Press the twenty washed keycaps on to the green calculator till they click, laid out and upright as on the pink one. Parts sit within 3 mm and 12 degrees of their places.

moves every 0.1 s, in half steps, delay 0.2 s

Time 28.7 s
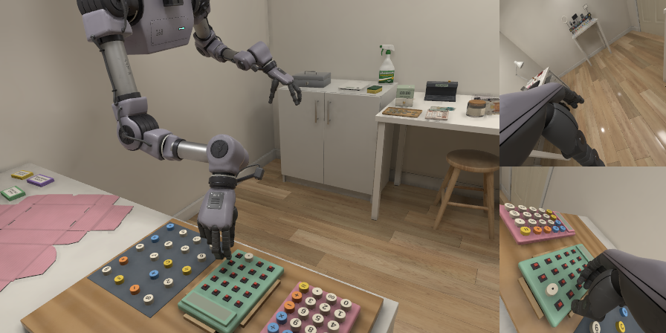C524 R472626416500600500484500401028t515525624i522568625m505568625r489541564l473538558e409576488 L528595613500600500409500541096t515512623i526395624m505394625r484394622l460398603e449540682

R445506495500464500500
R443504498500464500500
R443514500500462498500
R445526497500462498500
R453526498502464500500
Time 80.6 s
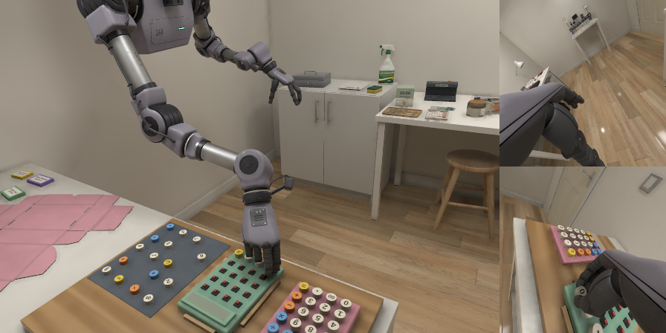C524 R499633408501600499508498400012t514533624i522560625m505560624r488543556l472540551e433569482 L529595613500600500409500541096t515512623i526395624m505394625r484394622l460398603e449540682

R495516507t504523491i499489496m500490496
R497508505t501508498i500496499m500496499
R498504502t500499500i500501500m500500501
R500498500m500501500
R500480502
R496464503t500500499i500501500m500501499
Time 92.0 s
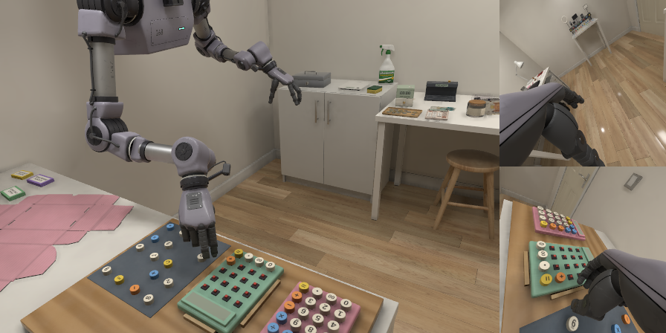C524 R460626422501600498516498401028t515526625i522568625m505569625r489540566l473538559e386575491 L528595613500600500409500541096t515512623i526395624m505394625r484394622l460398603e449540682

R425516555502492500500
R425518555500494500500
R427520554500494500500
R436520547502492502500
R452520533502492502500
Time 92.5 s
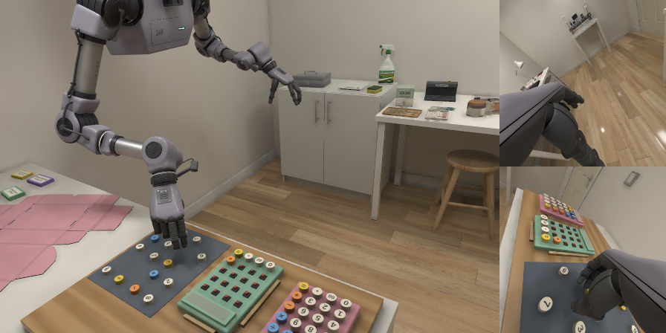C524 R439631438500600499523499403028t515526625i522568625m505569625r489540566l473538559e364569501 L528595614500600500409500541096t515512623i526395624m505394625r484394622l460398603e449540682

R474522518
R493526507
R502520500
R502510498
hold
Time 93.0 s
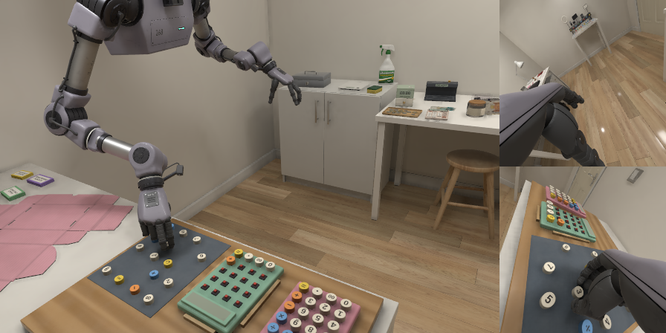C524 R434636441500600499526499403028t515526625i522568625m505569625r489540566l473538559e359566504 L529595613500600500409500541096t515512623i526395624m505394625r484394622l460398603e449540682

R500502500
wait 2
Rt500502500i500499500m500499500
R498502500t500506500i500495500m500496500
R498502500502500500500m500496500
Rt500505500i500495500m500496500
Rt500505500i500495500m500496500
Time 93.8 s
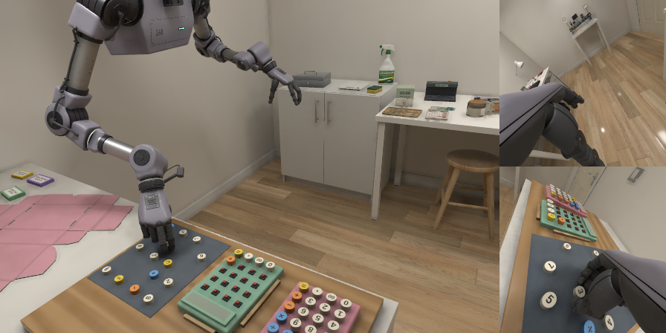C524 R434636441500600500526500403020t515530625i522564625m505565625r489540566l473538559e359566504 L528595613500600500409500541096t515512623i526395624m505394625r484394622l460398603e449540682

Rt500501500i500498500m500496500
R500500500t500503499m500501500
R500496500t500507498i500497499m500499499r500500499l500500499
R500484500500508500500t501512496i500495498m500497498r500500497l500500497
R504472497500516500500t501512496i499493497m500496498
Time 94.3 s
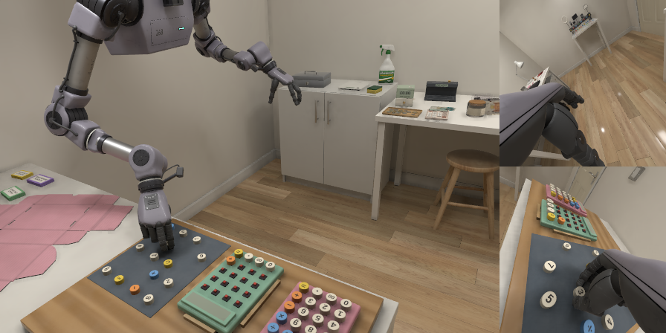C524 R434636441500600500526500403016t515532625i522563626m505563625r489540566l473538559e358566504 L528595613500600500409500541096t515512623i526395624m505394625r484394622l460398603e449540682

R524472487500514500500i499493498m500495499r500500497l500500498
R545478474500508500500t501510497r500500497l500500498
R567480460500504500500l500500498
R580480451498504500500r500500497l500500498
R586482448500504500500
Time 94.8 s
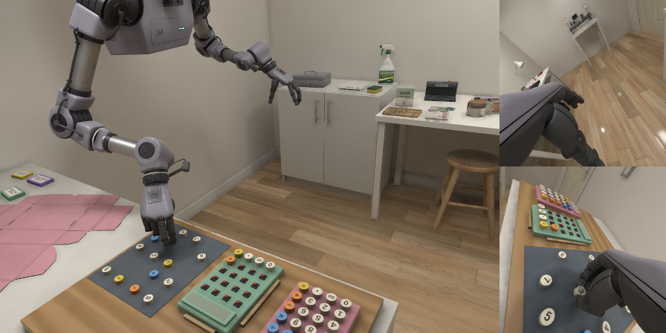C524 R442630436500600500516500401014t515534624i522562625m505562625r489540561l473538555e367571500 L528595613500600500409500541096t515512623i526395624m505394625r484394622l460398603e449540682

R590484447500504500500t502510497r500501497l500501498
R586488448
R588490448500504500500
R588494448500504500500m500496498r500501499l500501498
R584498450498504500500
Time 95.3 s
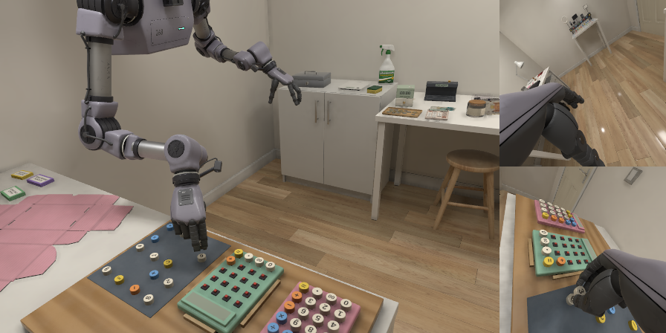C524 R463626423500600501513500401014t515533624i522562625m505562625r488541557l473539553e394576490 L528595613500600500409500541096t515512623i526395624m505394625r484394622l460398603e449540682

R569504458498504500500
R554508468r500501499l500501500
R528512482
R509514495
R500512500
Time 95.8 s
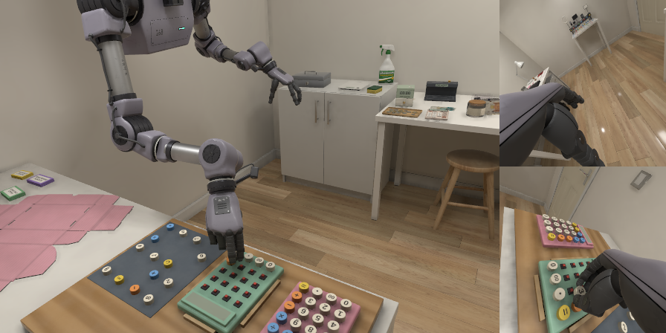C524 R483627411500600500510500401014t516533624i522562625m505562625r488543556l472540551e414575484 L529595613500600500409500541096t515512623i526395624m505394625r484394622l460398603e449540682

R500508500
R500504500
hold
hold
hold
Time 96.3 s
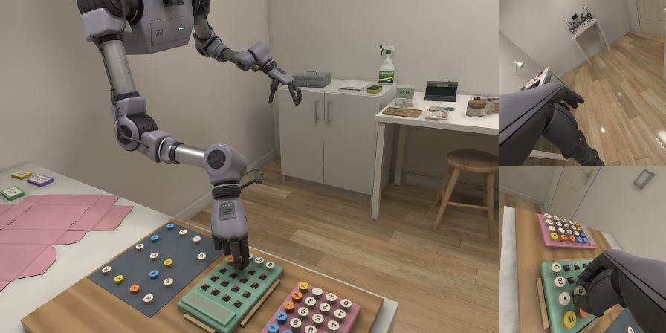C524 R483629411500600500510500401014t516533624i522562625m505562625r488543556l472540551e414575485 L528595613500600500409500541096t515512623i526395624m505394625r484394622l460398603e449540682

R500502498500502500500
R500504498500504500500
R500508500
R498512500
hold
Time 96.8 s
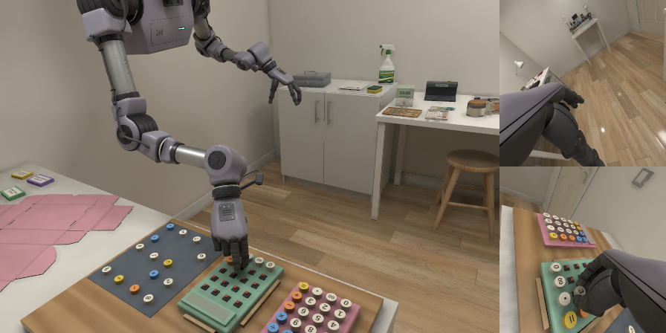C524 R483631411500600500508500400014t516533624i522562625m505562625r488543556l472540551e415574485 L528595613500600500409500541096t515512623i526395624m505394625r484394622l460398603e449540682

R500502500
hold
hold
R500504500t501517494i499489496m500492496r500500501
R498506502t503528489i499483494m500487494
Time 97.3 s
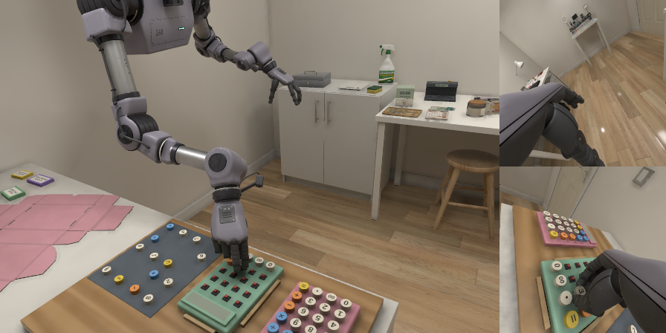C524 R482631411500600500508500400014t516533624i522562625m505562625r488543556l472540551e415574485 L528595613500600500409500541096t515512623i526395624m505394625r484394622l460398603e449540682

R499508504t503529487i499482493m500486493
R497514505
R493520507r500500499
R491526511m500487494
R491526511
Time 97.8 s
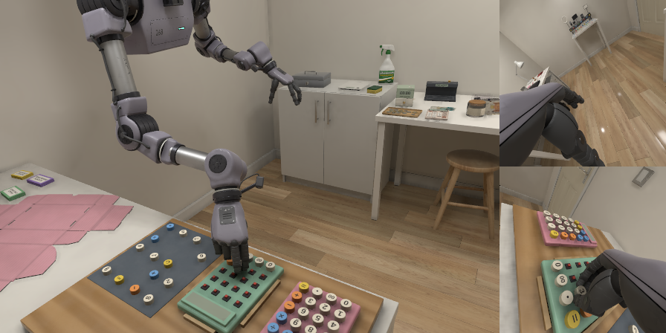C524 R483632411501600499508499400012t515534624i522561625m505561624r488543556l472540551e415575485 L529595613500600500409500541096t515512623i526395624m505394625r484394622l460398603e449540682

Rt504530487i499484495m500488495
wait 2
R493516507t502523491i499488496m500490497
R497508505t501508498i500496499m500496499
R498504500t500499500i500500499m500500499
R500498500i500501500m500500499
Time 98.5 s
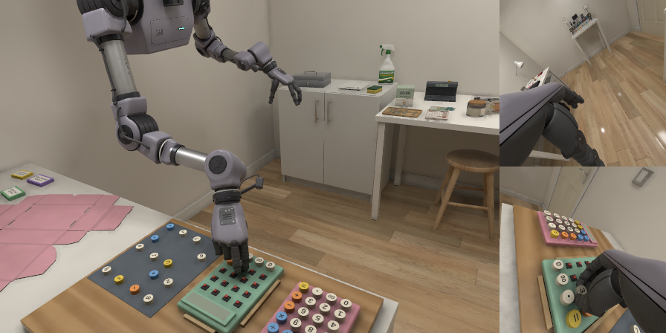C524 R483633411501600499508499400012t515535624i522562626m505562624r488543556l472540551e415575485 L529595613500600500409500541096t515512623i526395624m505394625r484394622l460398603e449540682

R500480500m500501500
R498464498500498500500t500500499i500501500
R487466496500484500500t500497500i500502500m500502500
R471482496500470500500t500493501i500505500m500505501r500499504l500499503
R457492494500464500500m500505501r500499505l500499504
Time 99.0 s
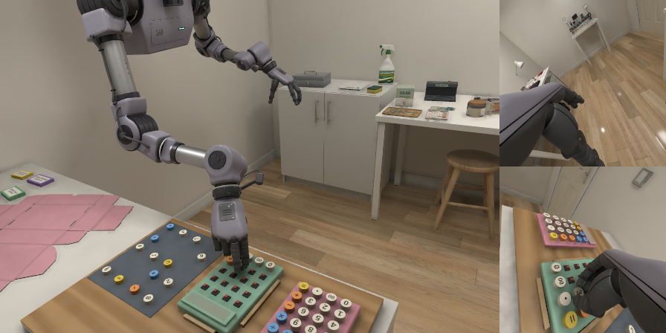C524 R482627411500600500513500401017t515532623i522564626m505564624r488543556l472540551e412575484 L529595613500600500409500541096t515512623i526395624m505394625r484394622l460398603e449540682

R449496493500462500500r500499505l500499504
R449498493500462500500t500498500m500500501r500499505l500499504
R447502493500462500500r500499505l500499504
R447504493502462500500r500499504l500499503
R446504491502464500500
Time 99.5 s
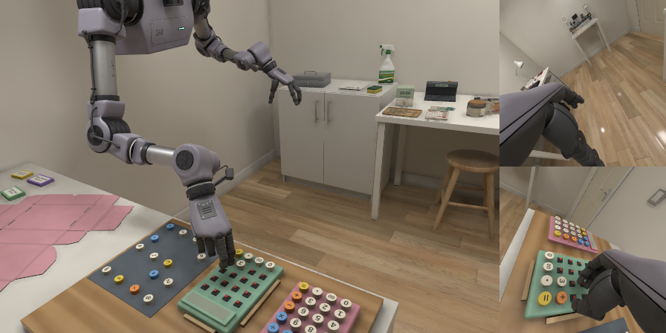C524 R469626409500600499547500412027t515526624i522568626m505568625r489541564l473538558e389572477 L528595613500600500409500541096t515512623i526395624m505394625r484394622l460398603e449539682

R446504491500464498500m500501500
R444506491500462498500
R444504491500462500500
R446502491500462500500
R447514493502462500500
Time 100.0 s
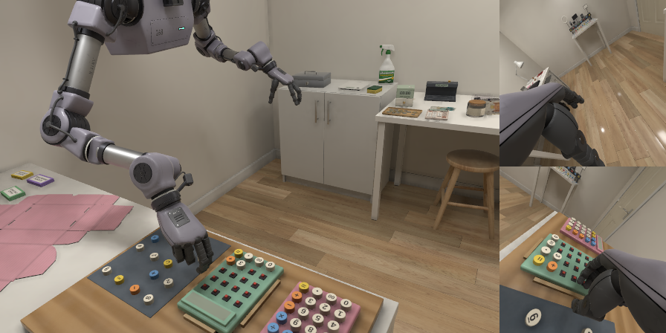C524 R454627407500600499574500433028t515526624i522568626m505569626r489540566l473538559e369560467 L528595613500600500409500541096t515512623i526395624m505394625r484394622l460398603e449539682

R447528493502462500500
R455526492500464500500
R465518495500466500500
R481518497500478500500
R494524499
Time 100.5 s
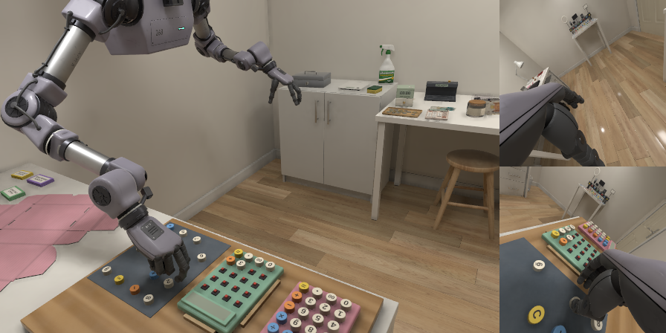C524 R441632406500600500592500462028t515526624i522568626m505569626r489540566l473538559e360548458 L528595613500600500409500541096t515512623i526395624m505394625r484394622l460398603e449540682

R500520502
R500512502
hold
R500502500
hold
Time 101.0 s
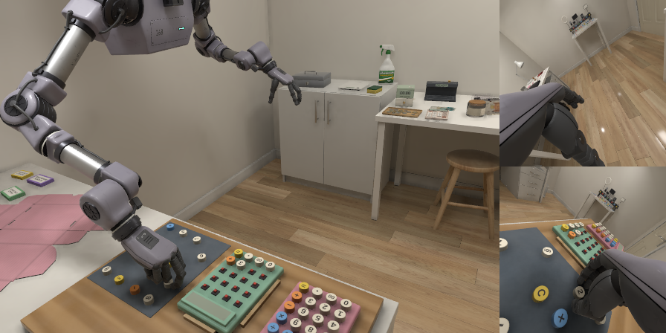C524 R441636406500600500594500465028t515526624i522568626m505569626r489540566l473538559e362550459 L528595613500600500409500541096t515512623i526395624m505394625r484394622l460398603e449540682

hold
R502502500t500501500i500497500m500498500
Rt500504500i499494500m500494500
Ri499494500
R500500498t500504500i499494499m500494499
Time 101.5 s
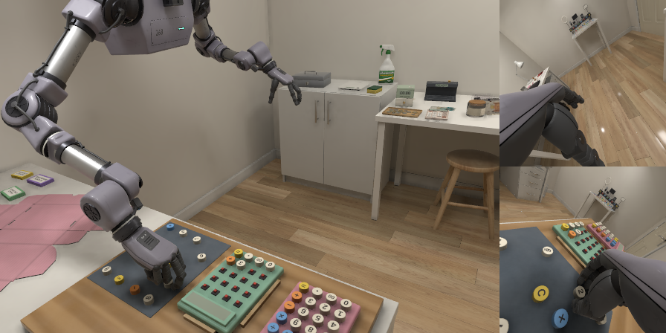C524 R441637406500600500594500465024t515527624i522566626m505566626r489540566l473538559e362550459 L528595613500600500409500541096t515512623i526395624m505394625r484394622l460398603e449540682

Rt500504500m500496499
Rt500501500m500497500
Rt500503499m500499500
R500496500t501508498i500496499m500497499r500500498l500500498
R498482500502510500500t501511497i500495499m500496498r500500497
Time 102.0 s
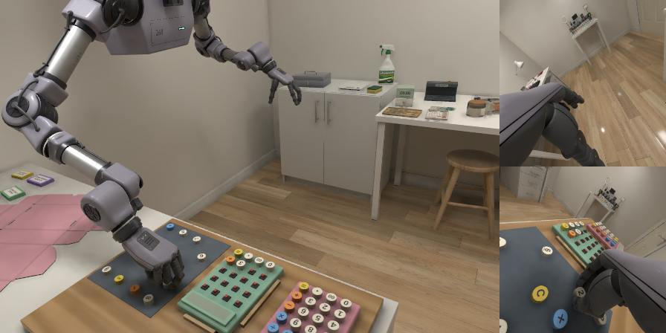C524 R441636405500600500594500465016t515530624i522561625m505561626r489540566l473538559e363550459 L528595613500600500409500541096t515512623i526395624m505394625r484394622l460398603e449540682

R502472500502522502500r500500497l500500497
R516474502500530500500t501510497i499493498m500494497r500500497
R533482504500532500500m500494498r500500497l500500498
R547478504500534500500r500500497l500500498
R557470500498534500500m500495498r500501497l500500498
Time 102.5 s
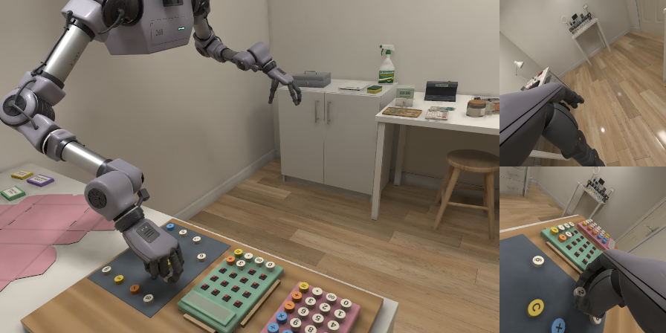C524 R445631406500600501583501444014t515531624i522560625m505560625r489540561l473538555e362551461 L528595613500600500409500541096t515512623i526395624m505394625r484394622l460398603e449540682

R561480502498534500500
R563492503500536500500r500501498l500501498
R563498503500534500500
R561498502500534500500t500511497r500501498l500501498
R563496501500534500500
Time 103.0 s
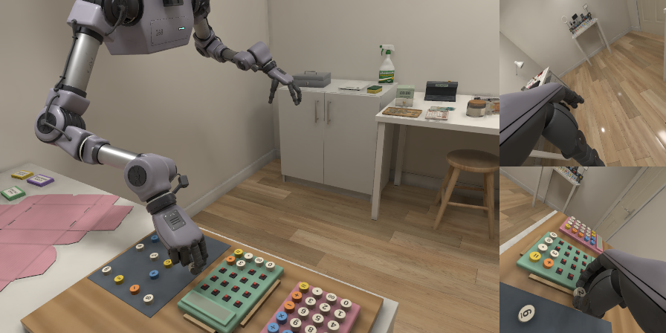C524 R460627406500600500564500423014t515531624i522560625m505560625r488541557l473539552e377565470 L528595613500600500409500541096t515512623i526395624m505394625r484394622l460398603e449540682

R561496504500532500500
R561496502498534500500r500501499l500501499
R559498502498534502500
R561500502500534500500
R561502502500534500500
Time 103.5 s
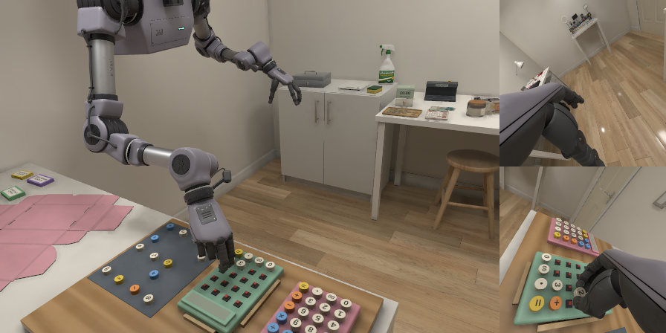C524 R478626406500600501533500406014t515531624i522560625m505560625r488543555l472540551e401573478 L528595613500600500409500541096t515512623i526395624m505394625r484394622l460398603e449540682

R551506503500534500500
R543508502500532500500
R522512501498518502500
R506514501498506502500
R498512500
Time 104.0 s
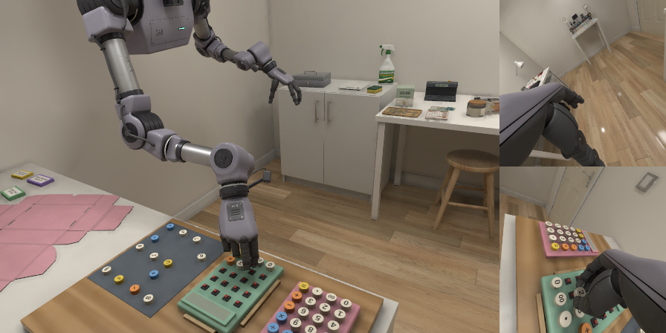C524 R489628407500600500509500400014t514531624i522560625m505560625r488543555l472540551e422572481 L529595613500600500409500541096t515512623i526395624m505394625r484394622l460398603e449540682

R498506500
R500504500
Rt502511497
hold
hold
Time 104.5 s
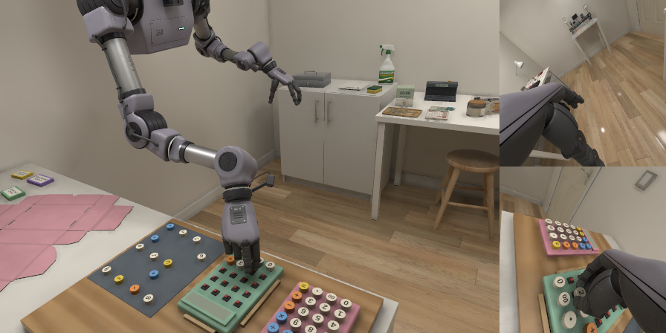C524 R489629407500600500509500400014t515531624i522560625m505560625r488543555l472540551e422572482 L528595613500600500409500541096t515512623i526395624m505394625r484394622l460398603e449540682

R502502498500502498500
R501504496
R501508496500502500500
R500510498
R500508502
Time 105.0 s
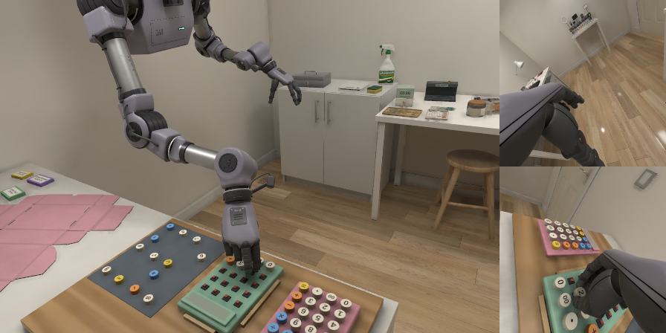C524 R489630406500600500508500400014t515531624i522560625m505560625r488543555l472540551e423572481 L528595613500600500409500541096t515512623i526395624m505394625r484394622l460398603e449540682

hold
R500500500
hold
Rt502514496i499493498m500493497r500500501l500500501
R500502500t503523492i499488496m500489495
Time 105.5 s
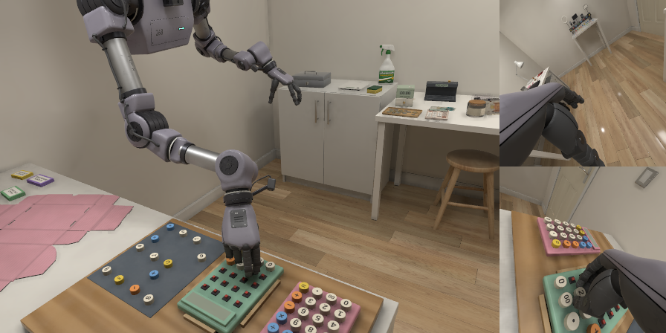C524 R489631406500600500507500400014t515531624i522560625m505560625r488543555l472540551e423572481 L528595613500600500409500541096t515512623i526395624m505394625r484394622l460398603e449540682

R500504500t504530487i499484494m500485493
R498508502
R497514505t503530487i499484494m500485493
R495520509l500500499
R493526511502500500500
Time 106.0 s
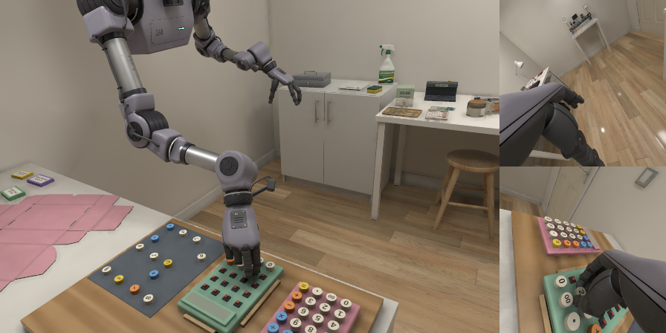C524 R489632406501600499507499400012t516533624i522559625m505560625r488543556l472540551e423572482 L528595613500600500409500541096t515512623i526395624m505394625r484394622l460398603e449540682

R493526511
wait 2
R495516507t501516495i499492497m500492497
R496508503t500499500i500499500m500499500
R498504502i500501500m500501500
R500496500
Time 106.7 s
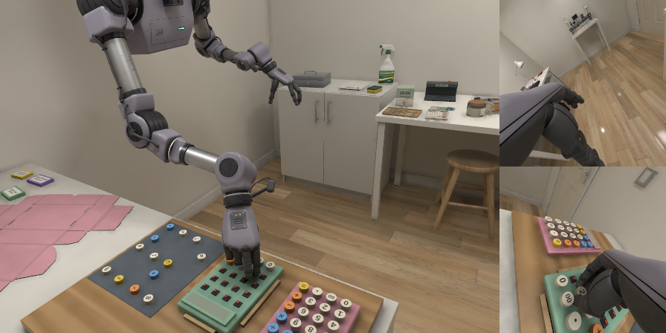C524 R489632406501600500507500400013t515531624i522559625m505560625r488543556l472540551e423572482 L529595613500600500409500541096t515512623i526395624m505394625r484394622l460398603e449540682

R500478500t500501500i500501500m500501500
R496464501500502500500t500500499i500501500m500501500
R477470507500516500500t500496500i500504500m500504500
R452484519500530502500t500494500i501507500m500506500r500498504l500499504
R431494528500534502500r500497506l500499505
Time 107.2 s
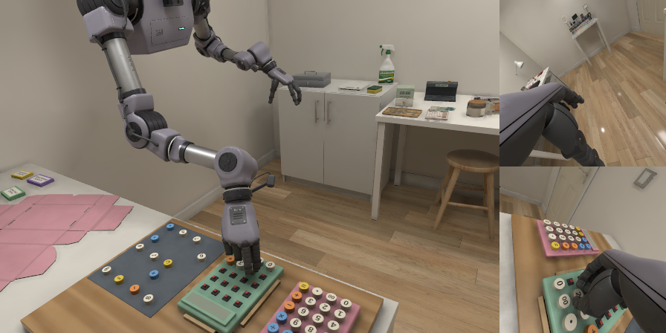C524 R488627406501600500505500400016t515531624i522562625m505562625r488543556l472540551e421572482 L528595613500600500409500541096t515512623i526395624m505394625r484394622l460398603e449540682

R416498532500536500500r500498507l500499505
R410500533500536500500r500499505l500499504
R406504535500538500500r500500503l500499504
R408508537502538502500t500500501r500500502
R406510537502538502500
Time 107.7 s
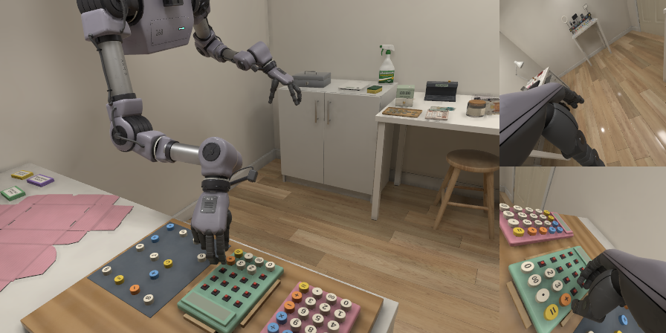C524 R468626414501600500473500404028t515525624i522568625m505568625r489540564l473538557e405576487 L528595613500600500409500541096t515512623i526395624m505394625r484394622l460398603e449540682

R410512535500536502500m500501500
R410516535500536502500
R408518535502538500500
R412518532502536500500
R423518529500536502500
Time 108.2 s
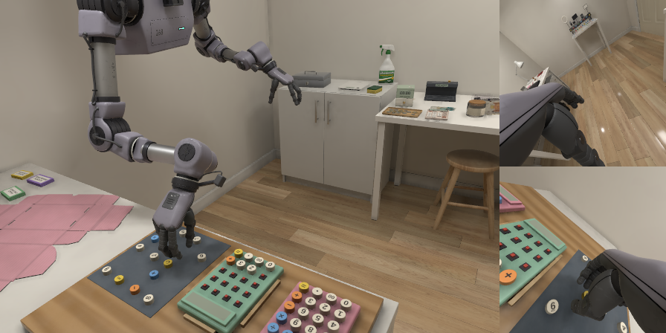C524 R443629424501600500442500419028t515525625i522568625m505568625r489540566l473538559e388576491 L528595613500600500409500541096t515512623i526395624m505394625r484394622l460398603e449540682

R440518522500534502500
R469520512500522500500
R488524504
R500520502
R502510500
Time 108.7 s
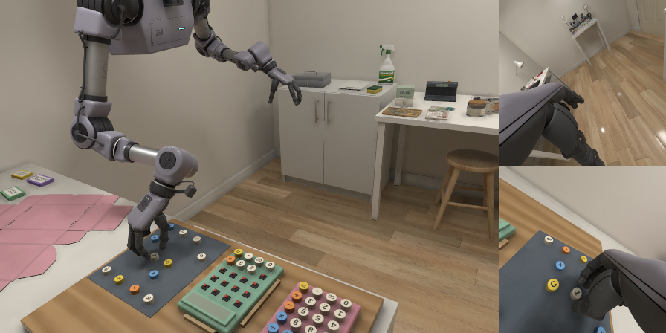C524 R427635430501600500422501437028t515525625i522568625m505568625r489540566l473538559e380574493 L528595613500600500409500541096t515512623i526395624m505394625r484394622l460398603e449540682

hold
R500502500
hold
R500500500
Rt500503500i500498500m500499501
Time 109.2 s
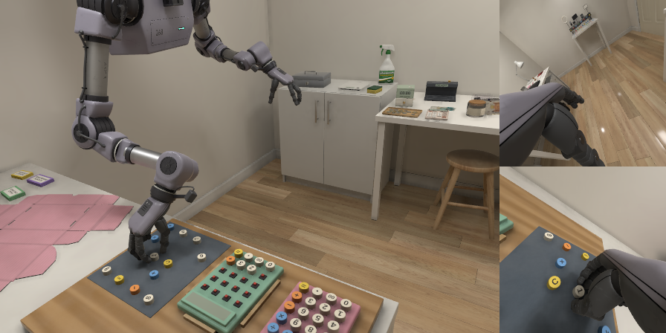C524 R428636430501600500422501437028t515525625i522568625m505568625r489540566l473538559e381574493 L528595613500600500409500541096t515512623i526395624m505394625r484394622l460398603e449540682

R500500498t500506500i499494500m500496501
R500502500500500502500t500506500m500495500
Rt500506500i499494500m500494500
Rt500501499i500499499m500499499
Rt500505498i500497499m500498499
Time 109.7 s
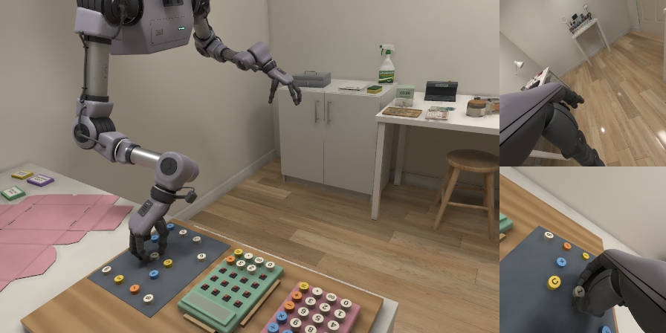C524 R428636430500600500422500437017t515531625i522563626m505563626r489540566l473538559e382574493 L528595613500600500409500541096t515512623i526395624m505394625r484394622l460398603e449540682

Rt501509497i500495498m500497498r500500497l500500497
Rt501508498
R500496500500498500500t501505499i500496499m500499500r500500497
R500482500500488500500t501506499i500495499m500499500r500500497l500500498
R504470497500478500500l500500498
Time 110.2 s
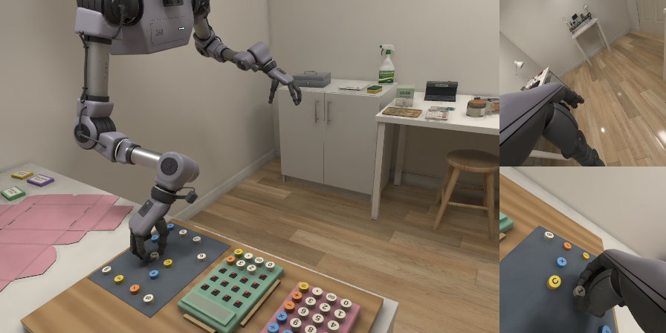C524 R428636430500600500423500436015t515532624i522563625m505562625r489540562l473538556e381574493 L528595613500600500409500541096t515512623i526395624m505394625r484394622l460398603e449540682

R521474491500474500500t501507498m500497499r500500497l500500498
R542484482500472500500t502508498i499494498r500501497l500501498
R567486473500472500500m500497499l500501498
R580486467500472500500r500501498l500501498
R588482464500470500500t501509498r500501498l500501498
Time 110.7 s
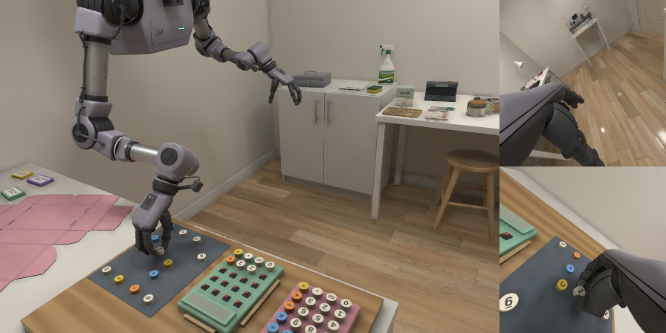C524 R436630427500600500440500420014t515532624i522562625m505561625r488541558l473539553e383575492 L528595613500600500409500541096t515512623i526395624m505394625r484394622l460398603e449540682

R588482466500470500500i499493499m500497499
R586486466500470498500t501510497i499493498r500501499l500501499
R588492466500470498500
R586494464500472500500t502511497m500496499
R586494464500472500500
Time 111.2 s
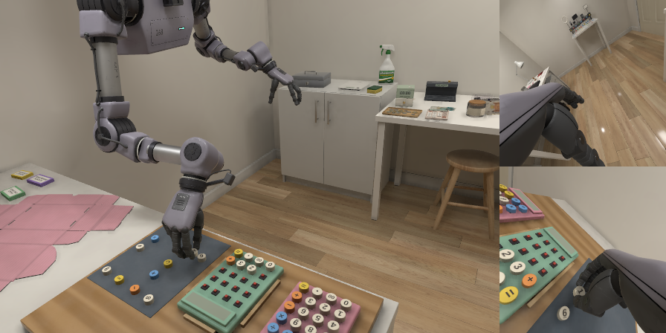C524 R459627417500600501464500407014t515533624i522562625m505561625r488543556l472540551e401576488 L528595613500600500409500541096t515512623i526395624m505394625r484394622l460398603e449540682

R586496464500470498500
R586498466500470498500
R584500466500472498500
R582502467500472498500
R571506470500472498500
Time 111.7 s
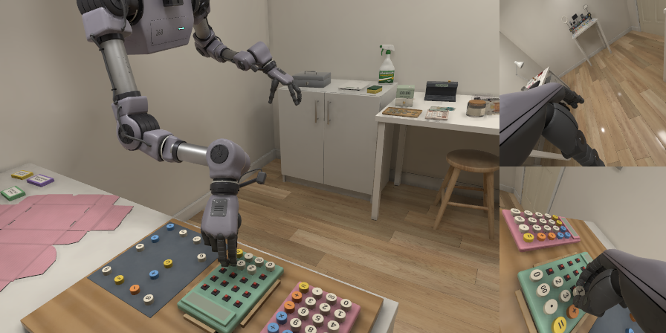C524 R483626407499600501490501400014t515533624i522562625m505561625r488543556l472540551e420573482 L528595613500600500409500541096t515512623i526395624m505394625r484394622l460398603e449540682

R554508479498474500500
R529512490498484500500
R510514497500494498500
R498514500
R498508500
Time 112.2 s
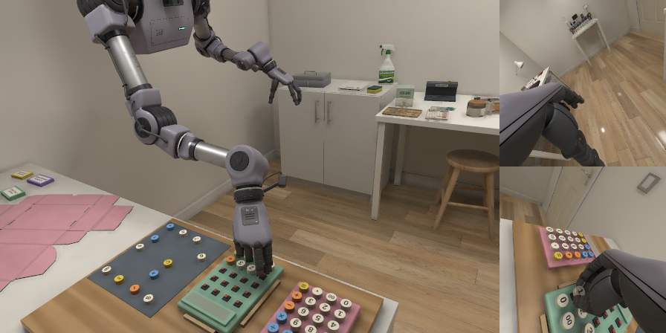C524 R495629402499600500509500400014t515533624i522562625m505561625r488543556l472540551e430569478 L528595613500600500409500541096t515512623i526395624m505394625r484394622l460398603e449540682

hold
R500502500
hold
hold
hold
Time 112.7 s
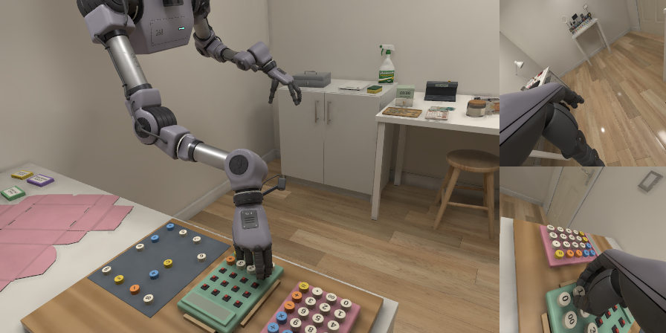C524 R495630402500600500508500400014t515533624i522562625m505561625r488543556l472540551e430569478 L528595613500600500409500541096t515512623i526395624m505394625r484394622l460398603e449540682

R498500498500508500500
R498502498500514500500
R500506500500512500500
R500510500
hold
hold
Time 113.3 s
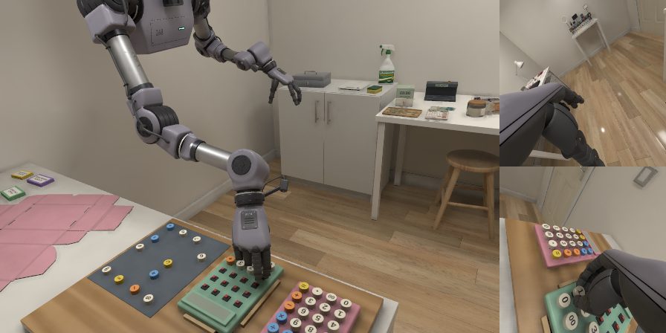C524 R494631402500600500501500400014t515533624i522562625m505561625r488543556l472540551e432568478 L528595613500600500409500541096t515512623i526395624m505394625r484394622l460398603e449540682

hold
R500504500t503518494i499489496m500492496
R500506502t504528488i499484494m500487493r500500501l500500501
R498508502t504530486i499483493m500487493
R497514505t504530487i499482494r500501500l500500499
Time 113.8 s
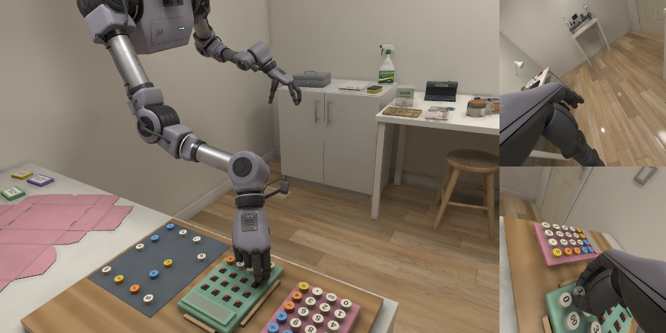C524 R494632402500600500501500400013t515533624i522562625m505560624r488543556l472540551e432568478 L528595613500600500409500541096t515512623i526395624m505394625r484394622l460398603e449540682

R493520507m500487494r500500499l500500499
R491526509
Rt505530487
Rt504531486i499484494m500488495
hold
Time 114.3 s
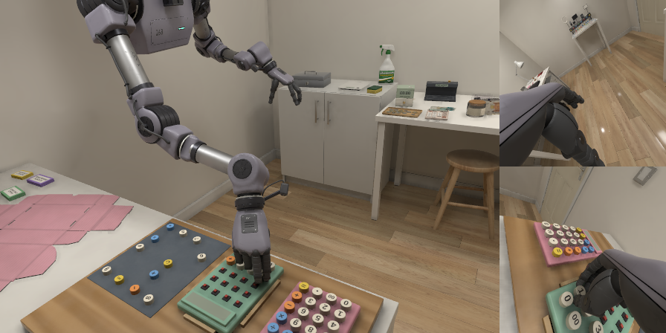C524 R494633402501600499501499400012t515533624i522561625m505559624r488543556l472540551e432568479 L529595613500600500409500541096t515512623i526395624m505394625r484394622l460398603e449540682

R493522509
hold
R493520509t503524491i499487496m500491497
R495514507t501508498i500496499m500497499
R497508505t500499500i500501500m500500499
R498502502m500500499
R500496500m500501500
